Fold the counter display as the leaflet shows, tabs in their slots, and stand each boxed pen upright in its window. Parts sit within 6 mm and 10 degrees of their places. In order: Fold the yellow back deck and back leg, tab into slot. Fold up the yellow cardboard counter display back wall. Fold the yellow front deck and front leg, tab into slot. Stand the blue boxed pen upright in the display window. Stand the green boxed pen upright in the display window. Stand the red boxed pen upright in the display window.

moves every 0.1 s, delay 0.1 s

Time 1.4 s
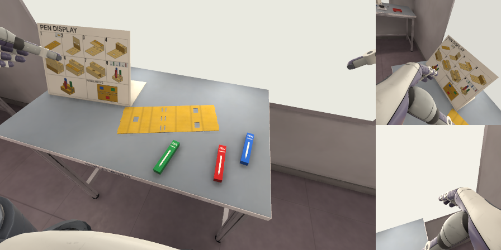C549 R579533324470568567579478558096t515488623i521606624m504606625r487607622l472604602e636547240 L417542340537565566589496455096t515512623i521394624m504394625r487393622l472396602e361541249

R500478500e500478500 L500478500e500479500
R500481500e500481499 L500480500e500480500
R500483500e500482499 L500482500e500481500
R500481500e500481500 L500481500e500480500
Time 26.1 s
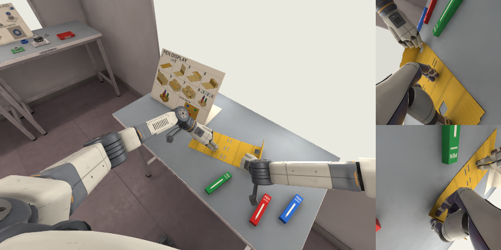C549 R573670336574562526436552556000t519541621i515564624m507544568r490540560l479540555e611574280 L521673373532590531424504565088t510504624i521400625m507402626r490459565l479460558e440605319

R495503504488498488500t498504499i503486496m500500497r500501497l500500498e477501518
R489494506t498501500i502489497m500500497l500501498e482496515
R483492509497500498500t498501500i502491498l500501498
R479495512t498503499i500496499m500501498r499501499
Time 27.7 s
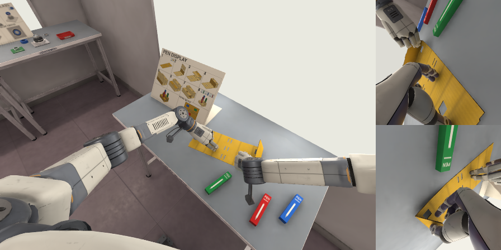C549 R568664338572557541431549553005t515533624i515563625m506544575r490540566l479539559e607573283 L521673373532590531424504565087t509503624i521399624m507402626r490459565l479460558e440605319

R509492496520491511500
Rt500498500
Rt500497500
L499517502
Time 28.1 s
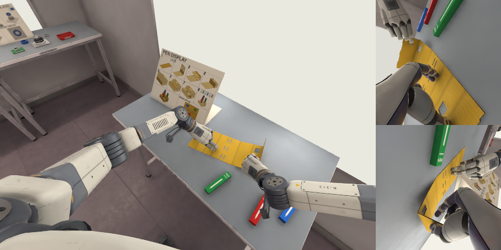C549 R570660337559553560421527555006t515533624i515563625m506544575r490540566l479539559e620577267 L520673373532590531424505565088t509504624i521400625m507402626r490459565l479460558e440605319

hold
hold
L502502503499500500500
hold
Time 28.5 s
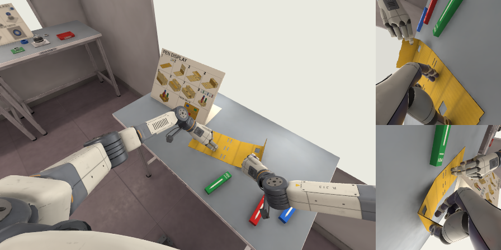C549 R570660337559553560421527555008t515530624i515563625m506544575r490540566l479539559e620577267 L520673373532590531424505565088t509504624i521400624m507402626r490459565l479460558e439605319

hold
hold
hold
L499508500500500500500
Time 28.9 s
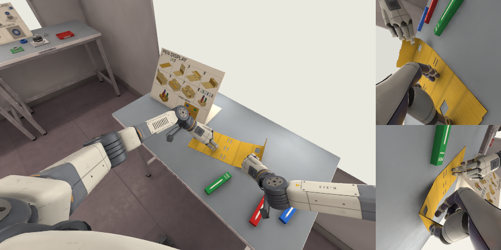C549 R570660336559554560421527554008t515530624i515563625m506544575r490540566l479539559e620577266 L520673373532590531424505565088t512504624i523401625m507402626r490459565l479460558e439605318

L499512500
R500501501 L499516500
L499519500
hold
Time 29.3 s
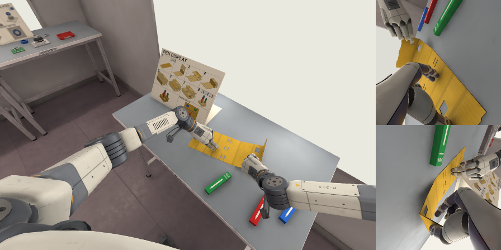C549 R570660337559553560421527555008t515530624i515563625m506544575r490540566l479539559e621577267 L521673374533589532424505565088t510505624i522401625m507402626r490459565l479460558e440606319

hold
hold
Re501506495
Re504515485
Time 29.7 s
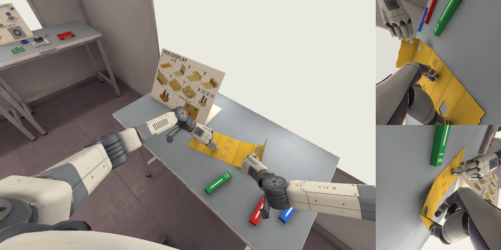C549 R570660337559553560421527555008t515530624i515563625m506544575r490540566l479539559e621577267 L521673374533589532424505565088t509505624i521402625m507402626r490459565l479460558e440606319

Re505523477
Re504525475
Re502526475
Re500525475
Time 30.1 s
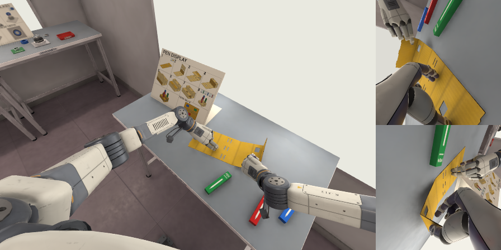C549 R570660337560553560421527555008t515530624i515563625m506544575r490540566l479539559e622585260 L521673374533589532424505565088t509505624i521402625m507402626r490459565l479460558e440606319

Re498525476
Re496524477
Re494525477
Re492524478
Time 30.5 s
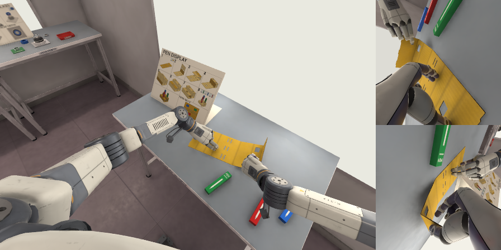C549 R570660337559554560421527555008t515530624i515563625m506544575r490540566l479539559e621595250 L521673374533589532424505565088t509505624i521402625m507402626r490459565l479460558e440606319

Re491524478
Re489524479
Re489521481
hold
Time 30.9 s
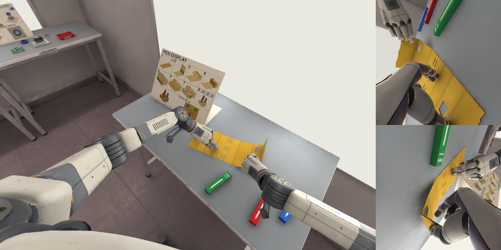C549 R570660337559554560421527555008t515530624i515563625m506544575r490540566l479539559e618604242 L521673374533589532424505565088t509505624i521402625m507402626r490459565l479460558e440606319

hold
hold
hold
R501505501501499500500t500505500i500496500
R502507499502498500500
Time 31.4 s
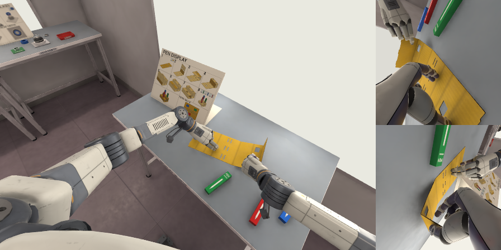C549 R570660337559553560421527555008t515530624i515563625m506544575r490540566l479539559e616607239 L521673374533589532424505565088t509505624i521402625m507402626r490459565l479460558e440606319

R502508497t501500500i500495500
R502507498502498500500t500498500i500495500
R501506499i501495500
Ri501495500
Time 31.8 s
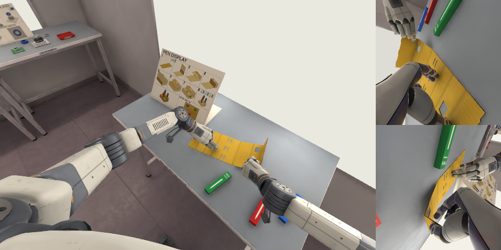C549 R570662334558551564419525553004t515532624i516557626m506544575r490540566l479539559e616608236 L521673374533589532424505565088t509505624i521402625m507402626r490459565l479460558e440606319

Ri501495500
R501502505499500500500t500504499i500497499m500500499
R498500506497499495500t501510498i501493497m500500497r500500498l500501499
R494498508494498488500t500505500i500498499m501500500r500500501l500500501
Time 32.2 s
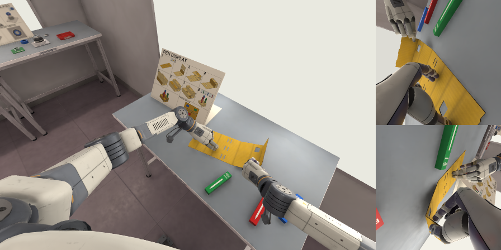C549 R570662334558551564419526553000t515533624i517551625m506544574r490540566l479539559e616608235 L521673374533589532424505565088t509505624i521402625m507402626r490459565l479460558e440606319

R488495510491496480500t500502500i500498499m500500501r500500501l500500501
R484493512489495475500t500506498i501494498m500499500r499500500l500500499
R482492513487495472500t501511496i502491496m500500497r500500497l500500497
R481492513486495470500t501513496l501500497
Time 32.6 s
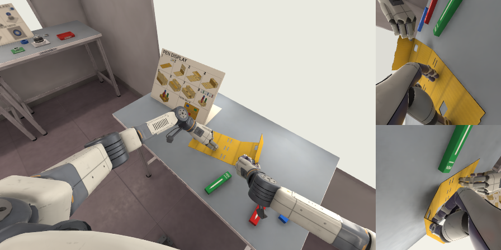C549 R565658337568540562428554544000t515533624i517546624m506543574r490540566l479539559e613608246 L521673374533589532424505565088t509505624i521402625m507402626r490459565l479460558e440606319

R480491513486494469500t501514496i501490496m500500497r500500497l501501497
R480491513486494469500t501512497i501490496m500500497r500500497
R482493512486493470500m500500497l500500498
R483495512485492471500i502489495m500500497r500500497l500500498
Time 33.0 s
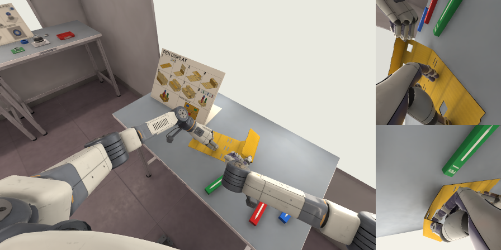C549 R558653341575520562455586526000t515535624i517547624m506543569r490540562l479540555e601609264 L521673374533589532424505565088t509505624i521402625m507402626r490459565l479460558e440606319

R486500511483489473500
R488504510481487476500m500500497r500501497l500501498
R489507508480486477500
R489508508480486478500
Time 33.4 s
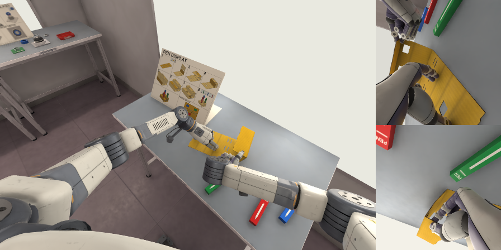C549 R551652344570508571488599500000t515535624i517547624m506544566r490541559l479540553e589607276 L521673374533589532424505565088t509505624i521402625m507402626r490459565l479460558e440606319

R489508509479485477500t501512496i502490496m500501498r500501498l500501498
R489508509479485478500
R490508509478484479500
R492509509477484481500m500501499r499501499
